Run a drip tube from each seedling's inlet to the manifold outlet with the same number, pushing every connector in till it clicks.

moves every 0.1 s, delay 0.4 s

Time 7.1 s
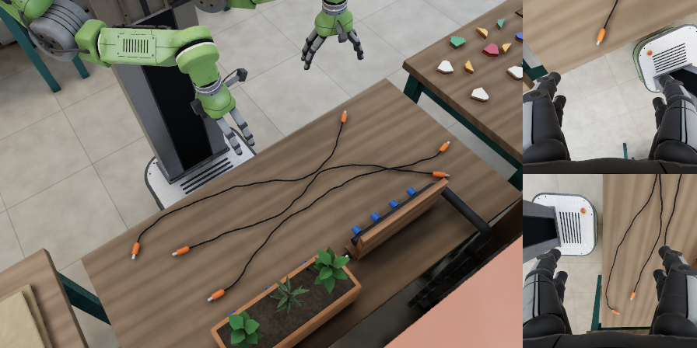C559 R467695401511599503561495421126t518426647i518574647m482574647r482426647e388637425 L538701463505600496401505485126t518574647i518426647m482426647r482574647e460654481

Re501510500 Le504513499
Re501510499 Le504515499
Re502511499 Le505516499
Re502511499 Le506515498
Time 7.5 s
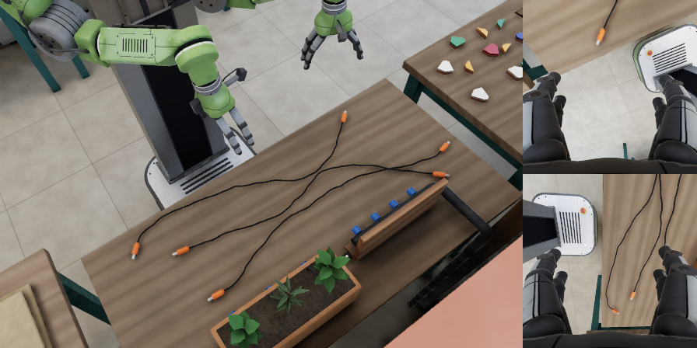C559 R467694401511599502561495421126t518426647i518574647m482574647r482426647e388638425 L537700464505600496401505485126t518574647i518426647m482426647r482574647e461655481

Re502509499 Le506513498
Re502508499 Le505511499
Re502507499 Le504509499
Re501505499 Le503507499
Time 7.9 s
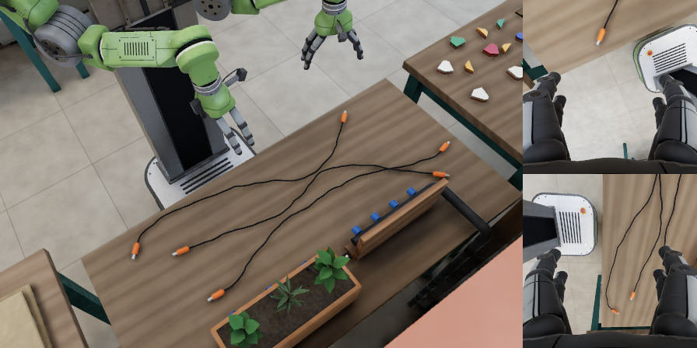C559 R467694401511599502561495421126t518426647i518574647m482574647r482426647e388642425 L537700464505600496401505485126t518574647i518426647m482426647r482574647e462661480

Re501504499 Le503506499
Re501504499 Le502505499
Re501503499 Le502504499
Re501502499 Le502503499
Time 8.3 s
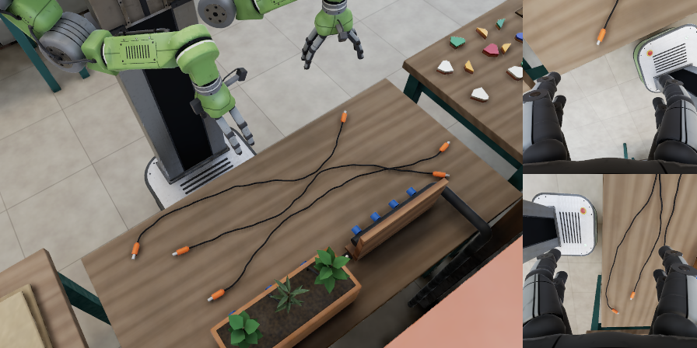C559 R467694401511599502561495421126t518426647i518574647m482574647r482426647e389646425 L538700463505600496401505485126t518574647i518426647m482426647r482574647e464666480

Re501505500
Re500502500 Le501502499
hold
R499501501
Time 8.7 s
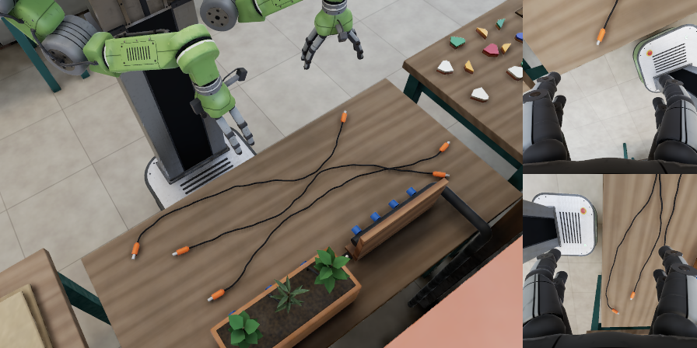C559 R467694401511599503561495421126t518426647i518574647m482574647r482426647e389647424 L538700463505600496401505485126t518574647i518426647m482426647r482574647e465669480

hold
hold
hold
hold
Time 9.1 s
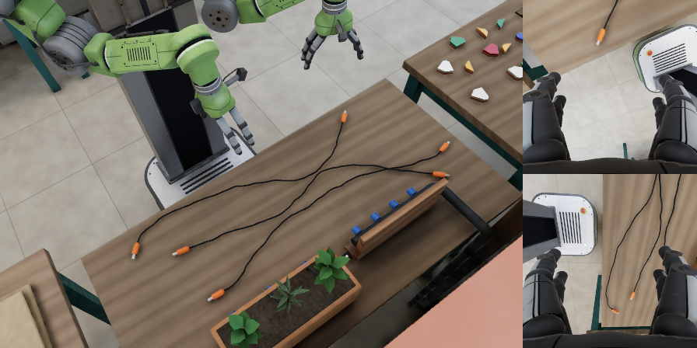C559 R467694401511599502561495421126t518426647i518574647m482574647r482426647e389648424 L538700463505600496401505485126t518574647i518426647m482426647r482574647e465669480

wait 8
R499501500 L499501500
R499505500e500505500 L499504500e500505500
R500510500e500511500 L500510500e500511500
R500516500e500517500 L500517500e500517500
R499522500e499521500 L499523501e499520500
R499526500e499523500 L499526500e498523500
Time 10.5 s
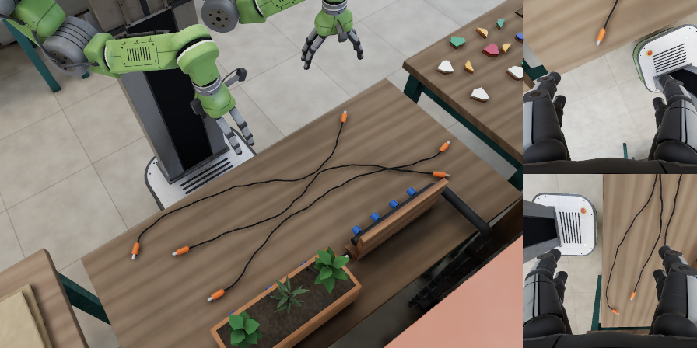C559 R467695401511599503561495421126t518426647i518574647m482574647r482426647e389648424 L538701463505600496401505485126t518574647i518426647m482426647r482574647e465670480

R499524500e500523500 L499525500e499523500
R499523501e500523500 L499523500e499523500
R500521501e500522500 L499521501e500522500
R500523500e500522500 L500522500e500522500
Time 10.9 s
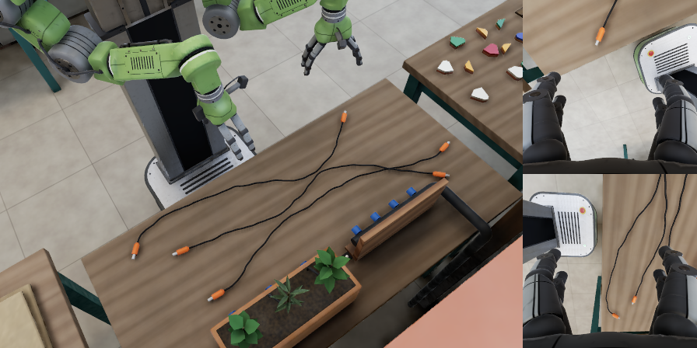C559 R467702401511599503561495421126t518426647i518574647m482574647r482426647e389655424 L538708463505600496401505486126t518574647i518426647m482426647r482574647e465676480

R500522500e500522500 L500521500e500522500
R499522500e500522500 L499522500e500522500
R499521500e500522500 L499522500e500523500
R499521500e500522500 L499521500e500523500
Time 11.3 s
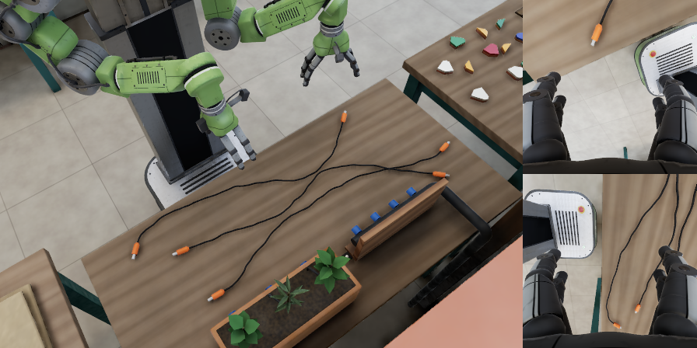C559 R467712401511599503561495421126t518426647i518574647m482574647r482426647e389665424 L537718464505600496401504485126t518574647i518426647m482426647r482574647e465686480

R500521501e500522500 L500521501e500522500
R500521501e500522500 L500521501e500521500
R499518500e500520500 L499518500e501520500
R499512500e501517500 L499512500e502518500
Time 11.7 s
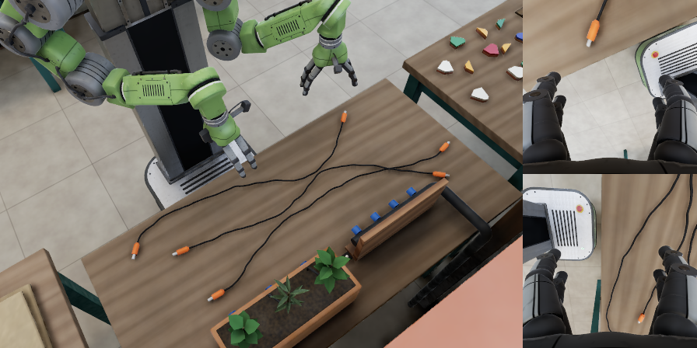C559 R467722401511599503561495421126t518426647i518574647m482574647r482426647e389675424 L538728463505600496401505485126t518574647i518426647m482426647r482574647e465696480

R499506500 L499506500e503511500
Le501503500
hold
hold
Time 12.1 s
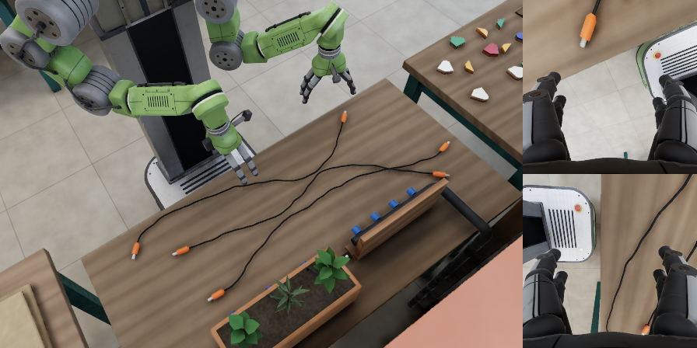C559 R467731401511599503561495421126t518426647i518574647m482574647r482426647e389684424 L538737464505600496401505485126t518574647i518426647m482426647r482574647e465705480

hold
hold
hold
Re502507499
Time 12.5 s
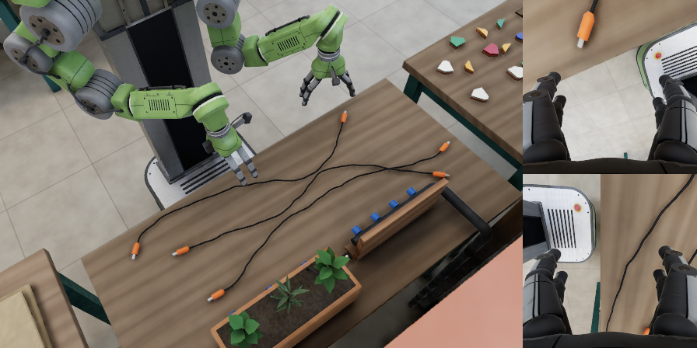C559 R467732401511599502561495421126t518426647i518574647m482574647r482426647e389686424 L537738463505600496401505485126t518574647i518426647m482426647r482574647e465708480

Rt500502500i500499500m500499500r500501500 Lt500498500i500502500m500502500r500498500
R496499497499498501500t500507500i500493500m500493500r500507500e502507499 L500499499501501500500t500493500i500507500m500507500r500493500
R491499492498495503500t500512500i500488500m500488500r500512500 L502499498503503501500t500488500i500512500m500512500r500488500
R481499484496491505500t500511500i500489500m500489500r500511500 L503499495506505501500t500489500i500511500m500511500r500489500
R472499476495489507500t500509499i500490499m500490499r500510499 L504498492508506501500t500491500i500511500m500511500r500489500
